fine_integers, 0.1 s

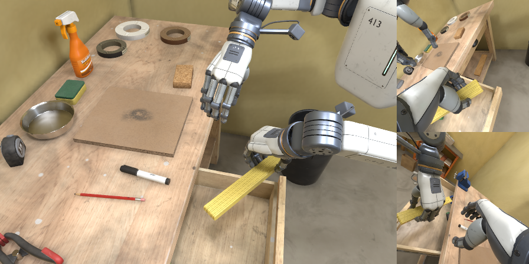R 539 -42 354, 15 5 -99, 82 54 16, 61, tips 15 9 124, 21 85 125, 4 85 125, -12 85 122, -28 87 110. L 489 68 249, -10 2 -99, -10 99 3, 28, tips 16 -25 124, 21 -68 126, 4 -68 125, -12 -67 122, -27 -63 109. Camera 857 351 779, -37 -60 -71, -85 52 0
53919,-4173,35413,14378,26611,1834,6131,1508,870,12396,2102,8489,12529,401,8513,12480,-1247,8508,12174,-2772,8695,10959,48919,6838,24938,1601,-30338,-323,2812,1618,-2480,12427,2135,-6787,12577,376,-6797,12543,-1244,-6743,12204,-2740,-6350,10890

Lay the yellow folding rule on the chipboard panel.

54377,-3304,34705,14340,27062,1631,6157,1515,850,12395,2098,8509,12529,405,8533,12483,-1244,8528,12175,-2760,8692,10959,48613,7294,25537,-788,-30461,-371,1318,1517,-5380,11427,2004,-5037,12046,412,-5897,12223,-1244,-6144,12004,-2727,-6419,10890
